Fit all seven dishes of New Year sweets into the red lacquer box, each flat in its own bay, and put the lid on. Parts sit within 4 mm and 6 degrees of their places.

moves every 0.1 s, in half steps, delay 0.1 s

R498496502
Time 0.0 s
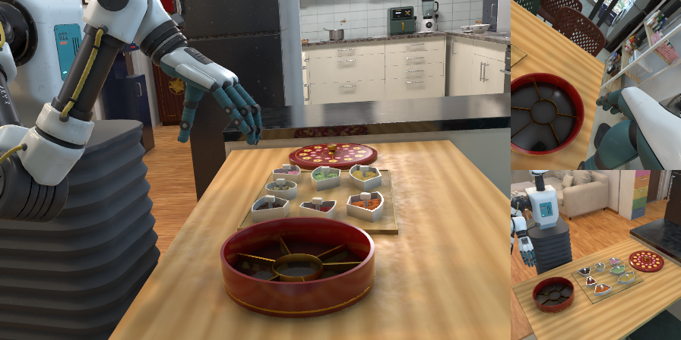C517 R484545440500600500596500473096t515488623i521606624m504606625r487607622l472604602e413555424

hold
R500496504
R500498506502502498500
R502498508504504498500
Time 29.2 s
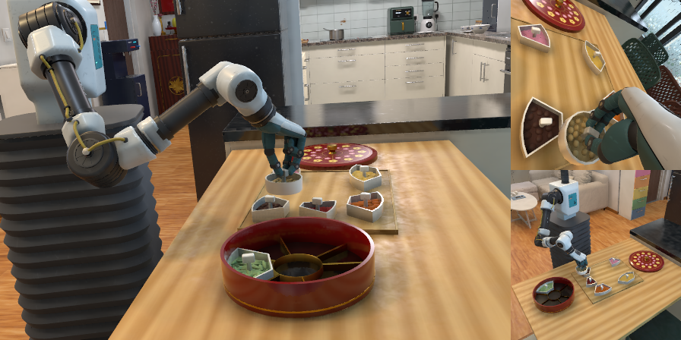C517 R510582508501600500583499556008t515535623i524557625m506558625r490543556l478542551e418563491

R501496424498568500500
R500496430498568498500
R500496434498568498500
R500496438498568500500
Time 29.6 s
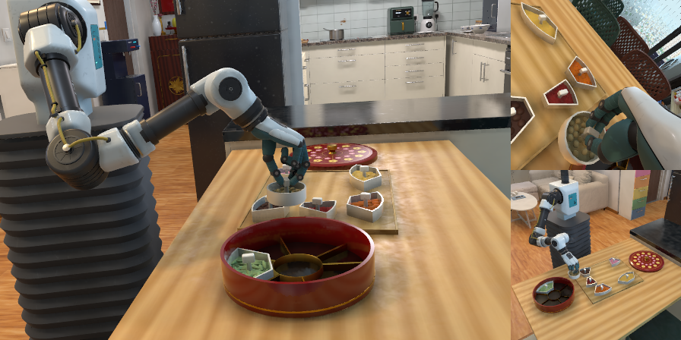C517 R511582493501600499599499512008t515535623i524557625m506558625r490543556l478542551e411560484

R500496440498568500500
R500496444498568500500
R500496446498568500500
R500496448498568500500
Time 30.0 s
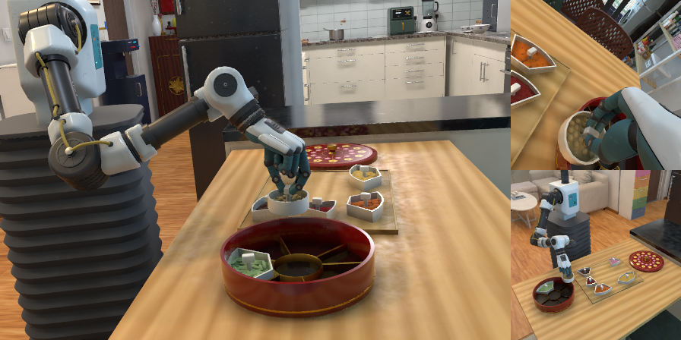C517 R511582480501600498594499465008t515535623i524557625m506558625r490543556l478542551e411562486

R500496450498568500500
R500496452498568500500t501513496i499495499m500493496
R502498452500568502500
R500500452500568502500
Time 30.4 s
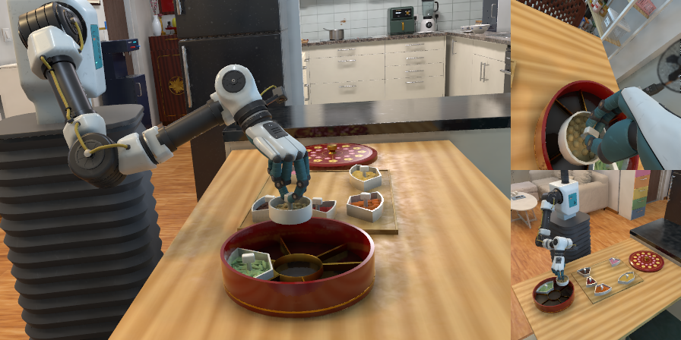C517 R511582469500600498567498426008t515535624i524558625m506557625r490543556l478542551e418564492

R500500454498568502500
R500502454498568500500
R500504454498568500500
R498506456498566502500
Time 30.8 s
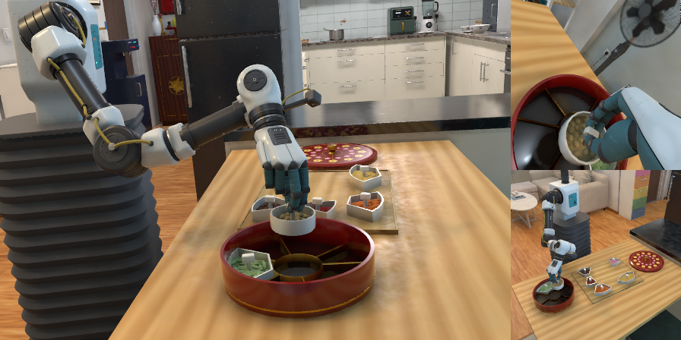C517 R511583459499600498525498403008t515535624i524558626m506558625r490543556l478542551e429562499

R498506466500556502500
R500504474500542500500
R498500486498524500500
hold
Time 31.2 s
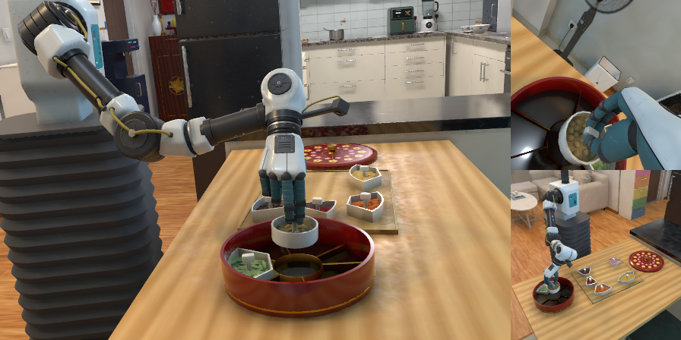C517 R512585452497600499490498401008t515535624i524558626m506558625r490543556l478542551e439556502

R496494502
hold
hold
R498502502498500496500
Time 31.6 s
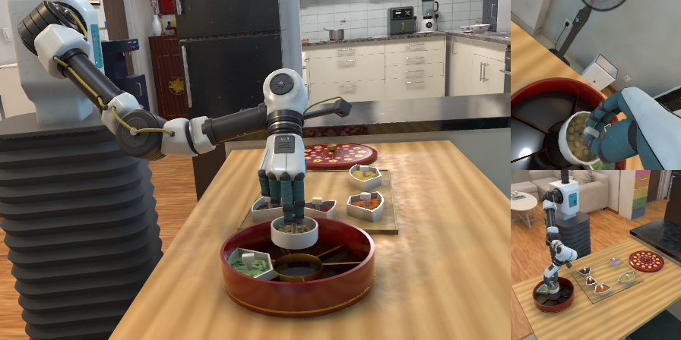C517 R511585451497600498488498401008t515535624i524558626m506558625r490543556l478542551e440555502

R500508502496500494500
R498516504
R498522502
R498536502
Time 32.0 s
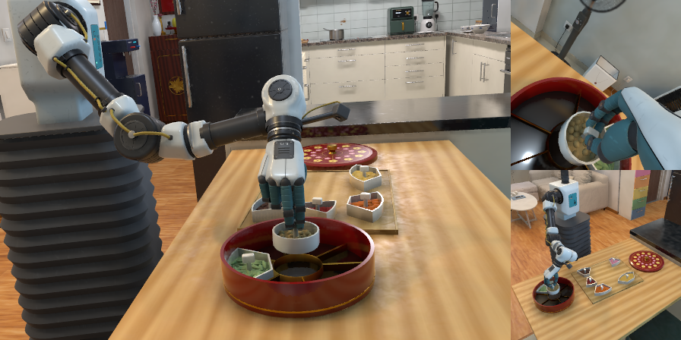C517 R512588452500600496488496401008t515535624i524558626m506558625r490543556l478542551e439557503

R498542502
R498538502
R498526502
R498516502
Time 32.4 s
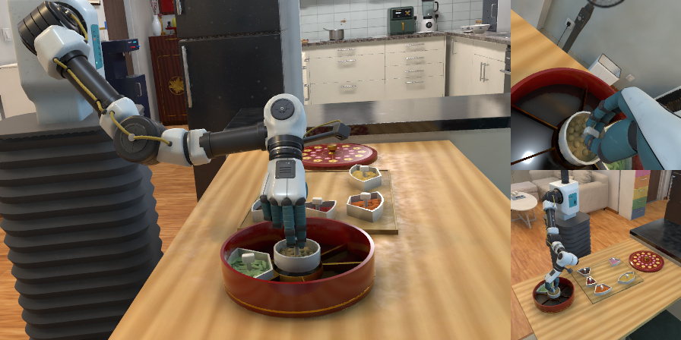C517 R512596451500600496488496401008t515535624i524558626m506558625r490543556l478542551e438558504

R498512502
R498510502
R496510502
hold
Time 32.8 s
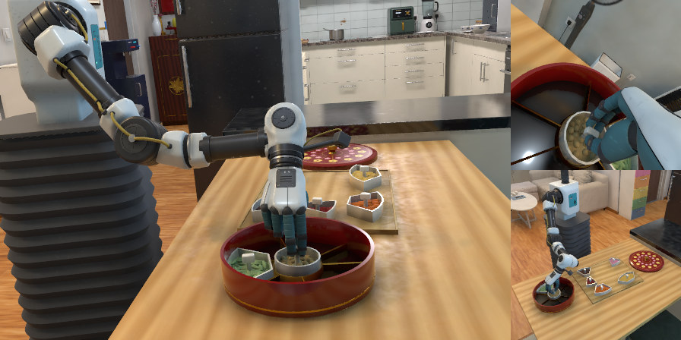C517 R512600452500600496488496401008t515535624i524558626m506558625r490543556l478542551e438559505

hold
hold
R498496502t500506498i500497499m500497499
Rt500501500i500499500m500499500
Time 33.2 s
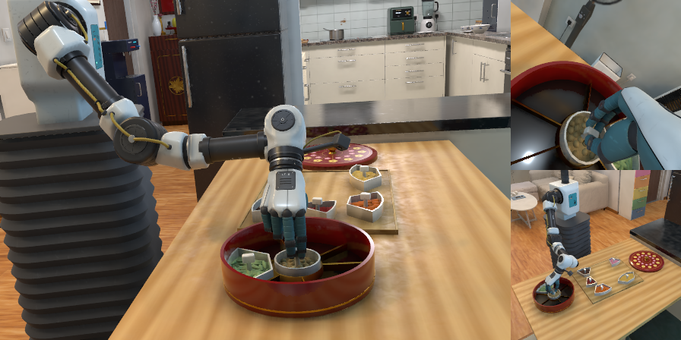C517 R512601452500600496488496401008t515535624i524558626m506558625r490543556l478542551e438559505

Rt500498500i500502500m500502500
R500492502t500496500i500505500m500504500
R498480502t500493500i500509500m500508500r500499502l500499501
R500464506r501497503l501498505
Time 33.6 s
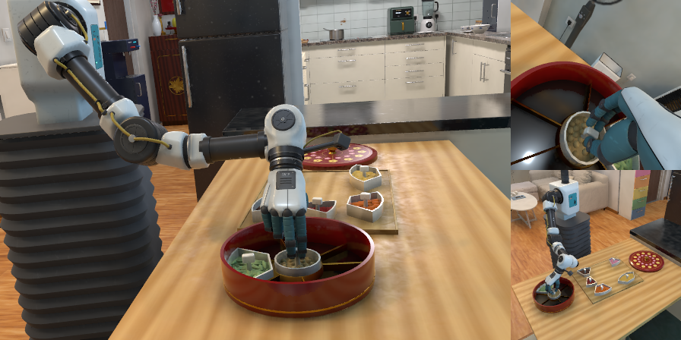C517 R512600452500600496488496401015t515532624i524561626m507561625r490543556l478541551e438559505

R504452528500504498500i500504500r500498506l500499504
R510448556500508496500r500499504l501498504
R519462590500512492500l501499504
R525480614500514492500r500500502l501500504
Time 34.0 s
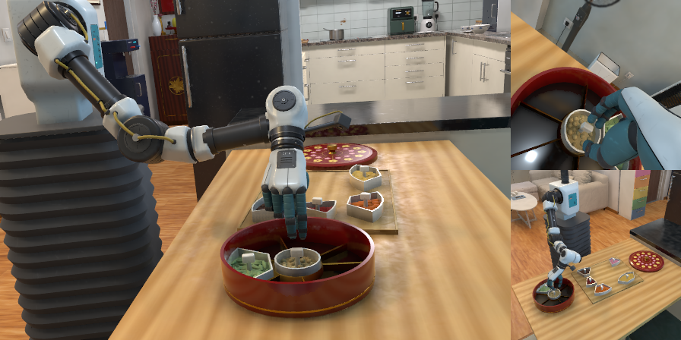C517 R514591459502600496485497401025t515527624i524567626m507567625r490540561l478539556e439558507

R527494624500516490500r500500502
R527496624500516490500r500500502l500500502
R527498626500516490500r500500502
R527498626500516490500r500500502
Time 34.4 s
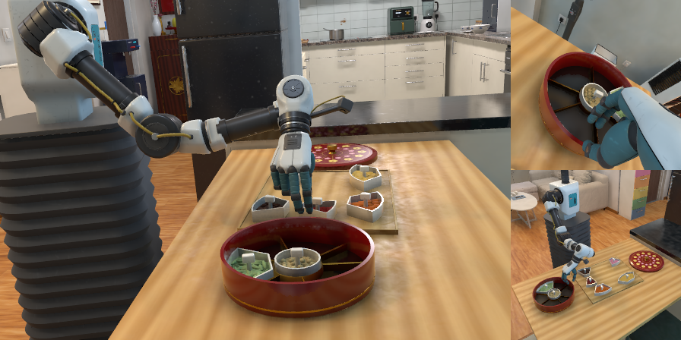C517 R520590483508600496474498404025t515527624i524567626m507567625r490540564l479539559e444560523

R527506624500516490500r500500502
R525512618500516490500
R521518600500514492500
R515518574500510494500
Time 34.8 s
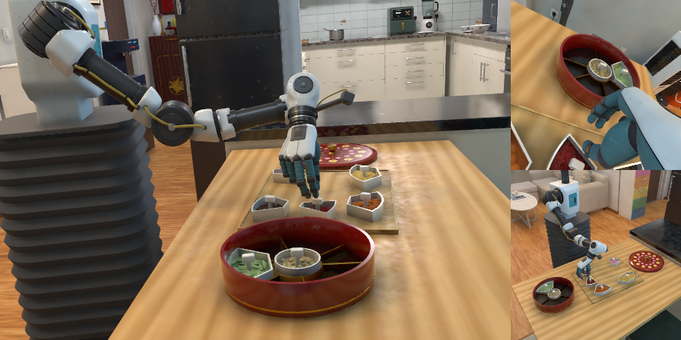C517 R526593508514599494463500407025t515527624i524567626m507567625r490540566l479539560e448557540

R508512540
hold
R498498500500500500500
hold
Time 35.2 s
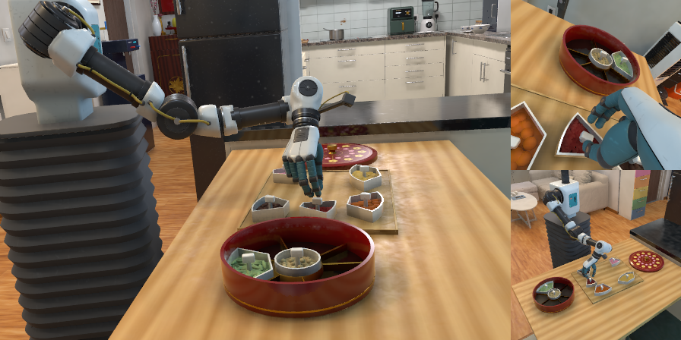C517 R528595515516598493460500408025t515527624i524567626m507567625r490540566l479539560e450554546

R498496502
hold
R498504502
R498520502
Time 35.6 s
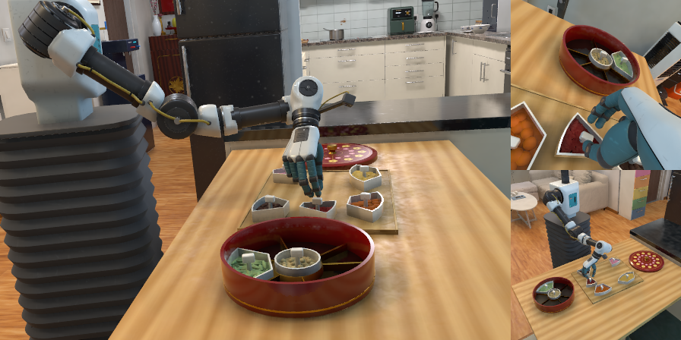C517 R528595515516599493460500408025t515527624i524567626m507567625r490540566l479539560e450554546

R498528502t500504501i500495500m500495500
R498524502
R498514502t500504500
Rt500505499i500497499m500497499
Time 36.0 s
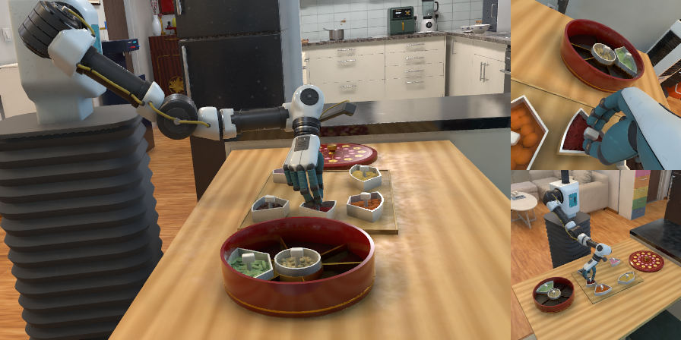C517 R528601515516599493460500408018t515530625i524563626m507562625r490540566l479539560e450554546

Rt500502500i500499500m499500500
hold
Rt500504500i500496500m500496500
Rt500505500i500494500
Rt500506500i500494500m500495500
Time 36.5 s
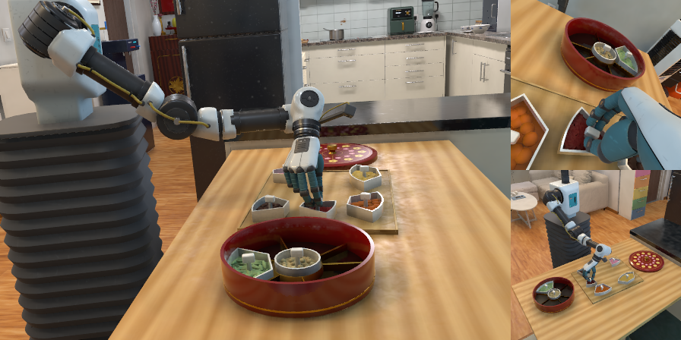C517 R528601515516599493460500408013t515533625i524560626m506561625r490540566l479539560e450554546

Rt500503499i499499499m500499499
Rt501509497i499497498m500497498r500500498l500500498
Rt502515494i498495497m500495497r500500497l501500497
R498492500i499493497m499494497r500500497
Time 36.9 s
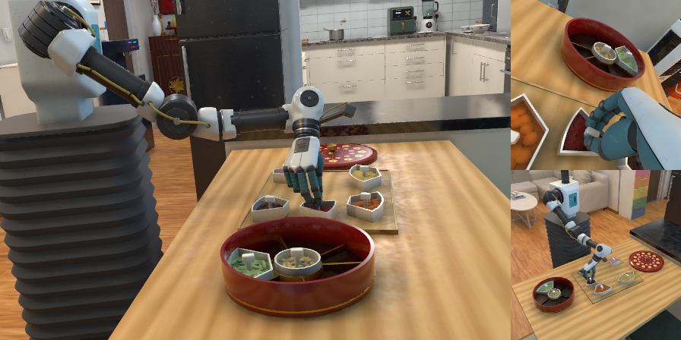C517 R528601515516599493460500408009t515535625i524558625m506559625r490540566l479539559e450554546

R498482500t501514495i499492497m499493497r500500497l501501497
R498462502r500500497
R498438502i498492498r500500497l501500498
R498422502r500500497l500500498
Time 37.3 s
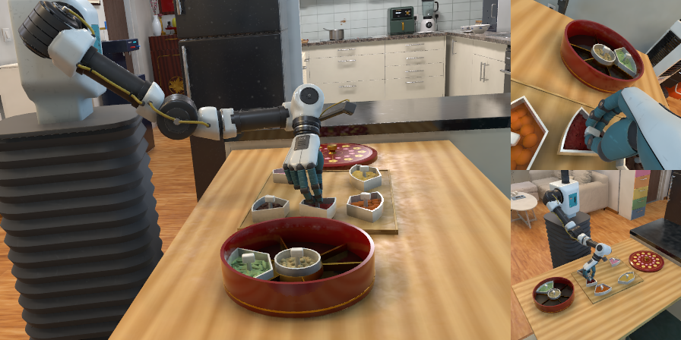C517 R528598515516599493460500408008t515536624i524558625m506559625r490540561l479540556e450554546

R498420502
R496440502r500501497l500500498
R496468502
Rl500501498
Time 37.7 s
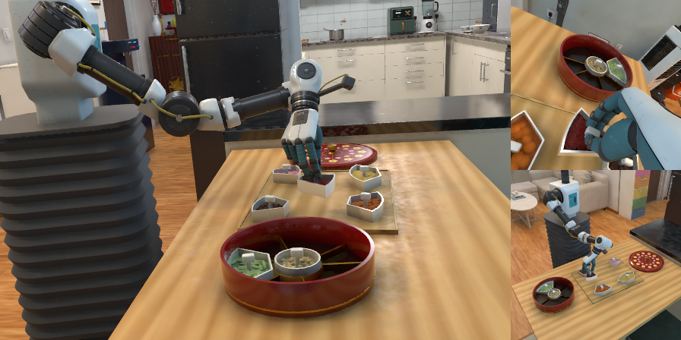C517 R528585515516598493460500408008t515536624i523558626m506558625r490540558l479540553e451552546

hold
Rr499501499
R500494496500498500500
R502488466498488500500r500501499l500501499
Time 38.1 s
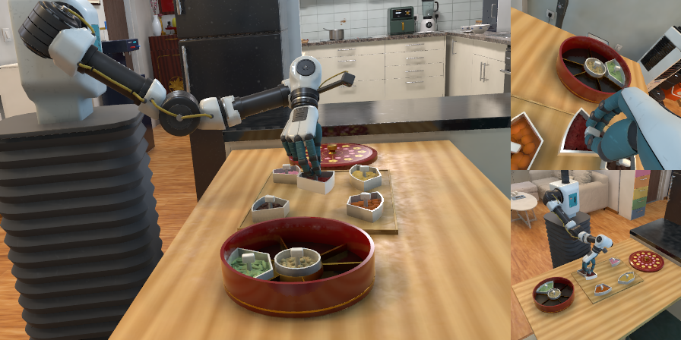C517 R528584515516599493460500408008t515536624i523558626m506558625r490541557l478541551e451552546

R503484428498474498500
R503488394498464498500
R505494374498456498500
R507494368498454498500
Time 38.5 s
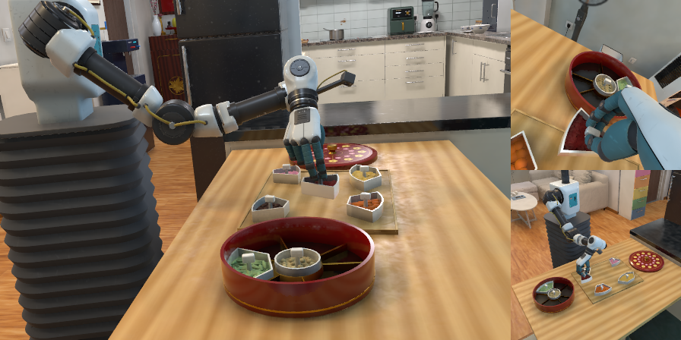C517 R529582499517598496478499402008t515536624i523558626m506558625r490542556l478542551e449556538

R507494368496452498500
R507498370496452498500
R505504376496456498500
R505508394498462498500
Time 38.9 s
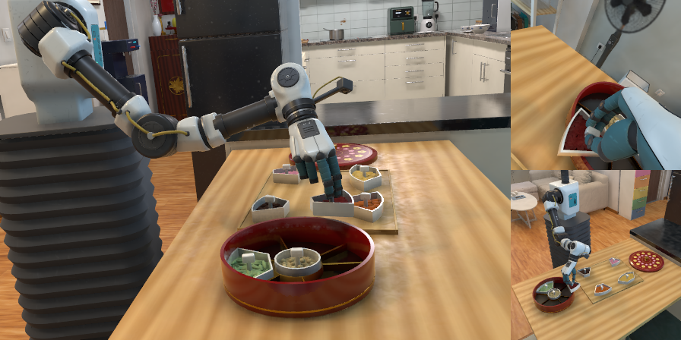C517 R531583472519598500512498401008t515536624i523558626m506558625r490542556l478542551e443559517

R503510420498472498500
R502508456500484498500
hold
hold
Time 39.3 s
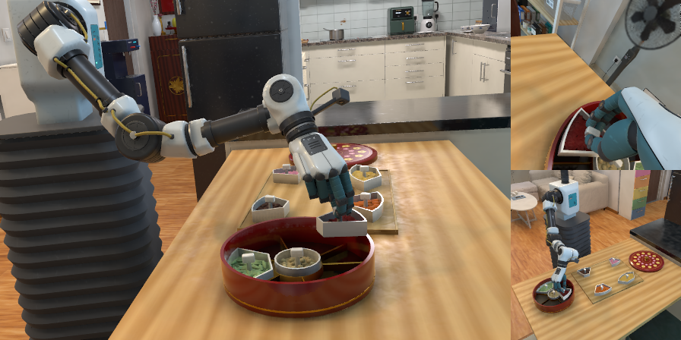C517 R532585458519598503528497404008t515536624i523558626m506558625r490542556l478542551e439557504

hold
hold
R498514502498500498500
R498532504
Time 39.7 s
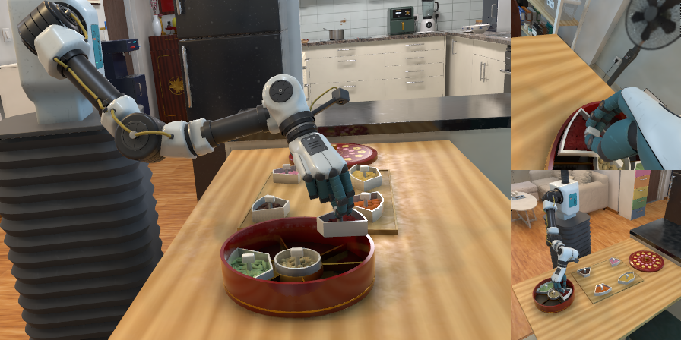C517 R532585458520598502528497404008t515536624i523558626m506558625r490542556l478542551e439557503

R496546504498502500500
R496546502
R498540502
R498528502
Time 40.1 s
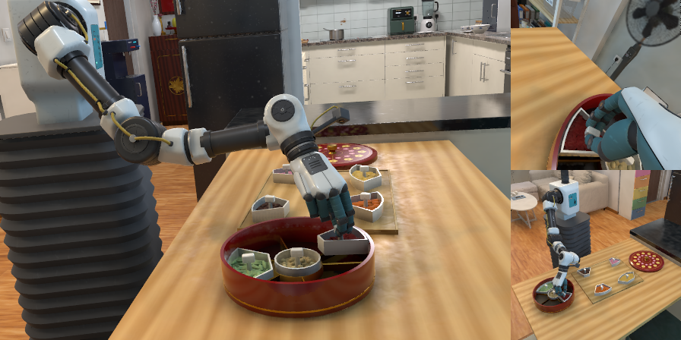C517 R532595458520598501527496404008t515536624i523558626m506558625r490542556l478542551e438559505

R498518502
R496514502
R498510502
R498508502
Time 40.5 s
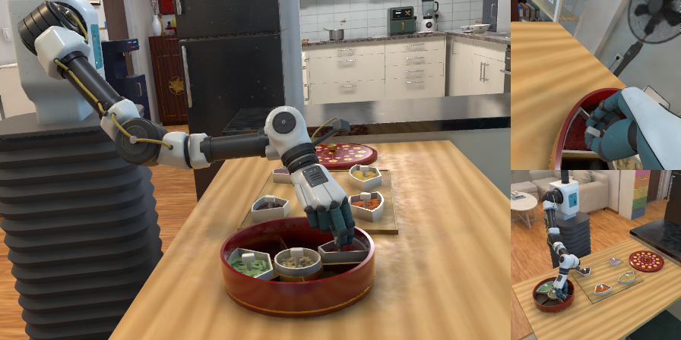C517 R532600458520598501527495404008t515536624i523558626m506558625r490542556l478542551e438560506

R498502502
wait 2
Rt501507498i500496499m500497499
R498496502t499500500i500499500m500499500
R498494502t500498500i500502500m500502500
R498492502t500496500i500504500m500504500
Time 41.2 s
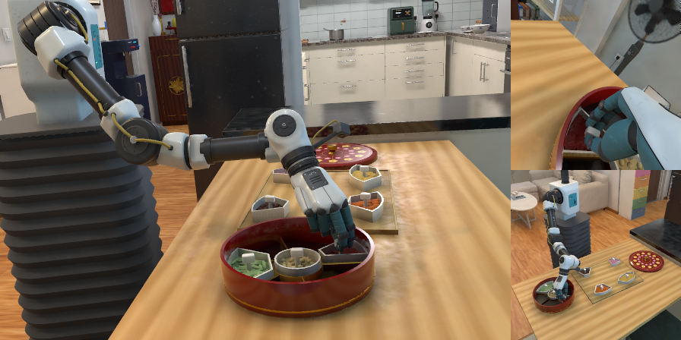C517 R532601458520598501527495404009t515535624i524559626m506559625r490542556l478542551e438560507

R498480502t500492500i500509500m500508500r500499502l500499501
R498464500i500507500r500499506l501498505
R498446500m500504500r500499505l500499504
R498440502l501498504
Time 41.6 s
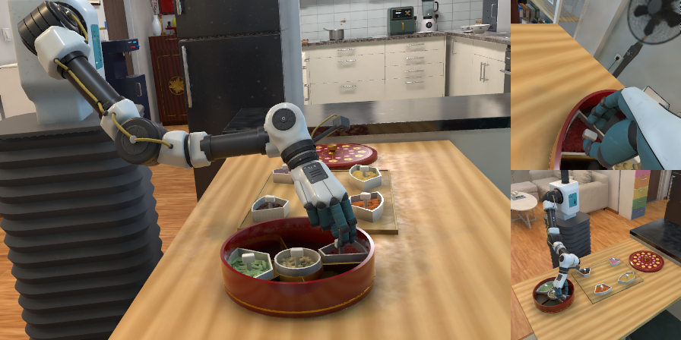C517 R532597458520598501528496404025t514527624i524567626m506567625r490541560l478540554e438559506

R498458502r500500502l500499504
R498482502l501500504
Rr500500502
Rr500500502
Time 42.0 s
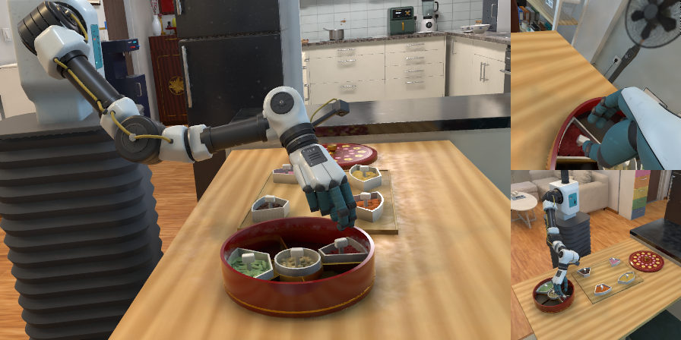C517 R532590458520598501527495404026t514526624i524567626m506567625r490541563l479539558e438558505

Ri500499500l500500501
Rr500500502 B500501503
B502503512
B503506526
B505509540
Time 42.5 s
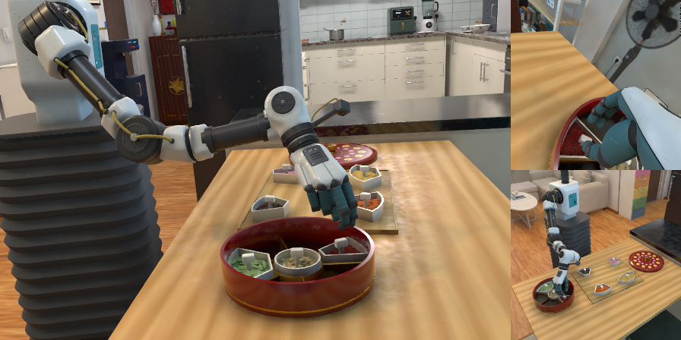C517 R533590460520598501529496404026t514526624i524566626m506567625r490541565l479539560e439558506

B506512552
B508515562
B508516570
B508518576
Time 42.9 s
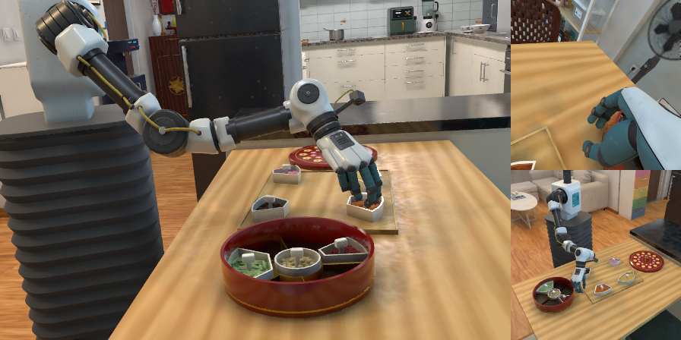C517 R550590488519598504542496409026t514526624i524566626m506567625r490541565l479539560e451558520

B508519580
B509519580
B509518579
B508516572
